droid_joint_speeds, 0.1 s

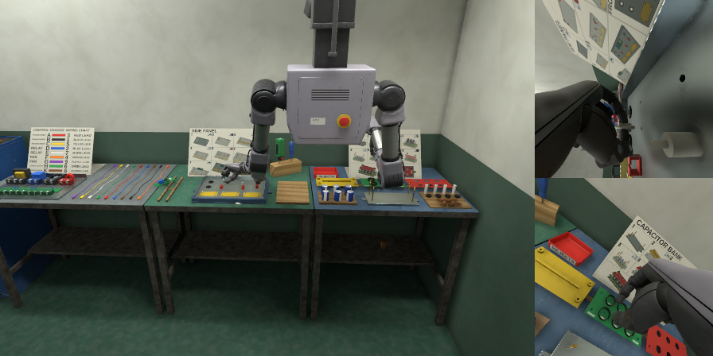R joints 3 11 124 9 -90 6, 461 -309 1007, 0 0 -100, 100 0 0, 3, tips 15 33 124, 22 60 126, 5 43 75, -11 40 66, -27 38 60. L joints 18 7 43 -70 -65 60, 483 497 827, -34 69 -64, -78 -59 -23, 0, tips 15 -35 108, 22 -55 109, 5 -45 63, -12 -43 56, -28 -40 51. Torso joints 552. Base. Camera -1225 138 1599, 91 6 -40, 6 -100 -1

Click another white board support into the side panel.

[0.00, 0.01, 0.00, 0.01, 0.00, 0.00, 0.96, 0.000, 0.000, 0.000, 0.000, 0.000, 0.000, 0.000, 0.000, 0.000, 0.000, 0.000, 0.000, 0.000, 0.000, 0.000, 0.00, -0.01, -0.03, -0.02, 0.01, 0.03, 1.00, 0.000, 0.000, 0.000, 0.000, 0.000, 0.000, 0.000, 0.000, 0.000, 0.000, 0.000, 0.000, 0.000, 0.000, 0.000, 0.000, 0.000, 0.000, 0.00]
